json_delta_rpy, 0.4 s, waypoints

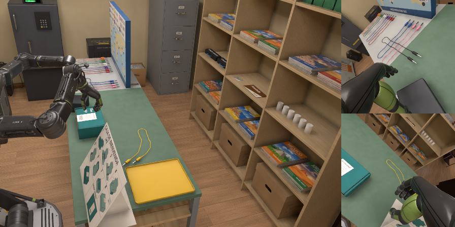R 492 -97 1144, -19 -2 -98, 98 11 -19, 35, tips 15 22 124, 21 72 125, 4 72 125, -12 72 122, -28 75 110. L 475 465 986, -2 -21 -98, -26 -94 21, 96, tips 15 13 123, 21 -105 125, 4 -106 126, -13 -106 122, -28 -104 102. Base. Camera 376 -1385 1899, 34 78 -52, 93 -36 7

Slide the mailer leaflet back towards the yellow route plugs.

{"right": {"position": {"x": 34.3, "y": -75.3, "z": 15.0}, "rotation": {"roll": -0.3, "pitch": 3.2, "yaw": -2.2}, "grip": 0.37, "thumb": {"thumb_x": 0.1, "thumb_y": -0.9, "thumb_z": 0.0}, "index": {"index_x": 0.0, "index_y": 0.5, "index_z": 0.0}, "ring": {"ring_x": 0.0, "ring_y": 0.8, "ring_z": 0.0}, "little": {"little_x": 0.0, "little_y": -0.2, "little_z": 0.0}}, "left": {"position": {"x": -24.4, "y": 29.8, "z": -1.5}, "rotation": {"roll": 5.5, "pitch": -2.3, "yaw": -11.1}, "grip": 0.99, "thumb": {"thumb_x": 0.5, "thumb_y": 0.9, "thumb_z": -0.7}, "index": {"index_x": -0.1, "index_y": -0.5, "index_z": 0.1}, "middle": {"middle_x": 0.1, "middle_y": 0.7, "middle_z": 0.1}, "ring": {"ring_x": 0.1, "ring_y": 0.4, "ring_z": 0.3}, "little": {"little_x": 0.0, "little_y": -0.2, "little_z": 0.2}}, "base": {"forward": 0.0, "left": 0.5, "turn_left": 0.0}}
